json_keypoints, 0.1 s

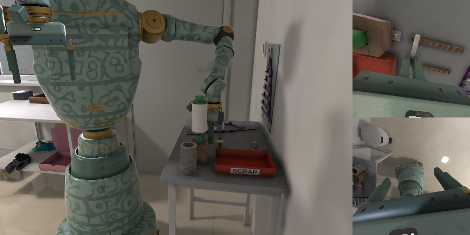R 427 -112 339, 0 0 -100, 0 -100 0, 110. L 302 409 48, 0 0 -100, -86 51 0, 8. Base. Camera 1089 -22 416, -90 33 -30, 35 94 -1
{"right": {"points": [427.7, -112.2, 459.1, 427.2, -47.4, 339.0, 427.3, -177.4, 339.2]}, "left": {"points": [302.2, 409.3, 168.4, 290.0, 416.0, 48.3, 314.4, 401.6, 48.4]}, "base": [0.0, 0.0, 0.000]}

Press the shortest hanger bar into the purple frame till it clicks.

{"left": {"points": [302.9, 409.2, 175.3, 294.0, 413.7, 55.3, 311.5, 403.4, 55.3]}}
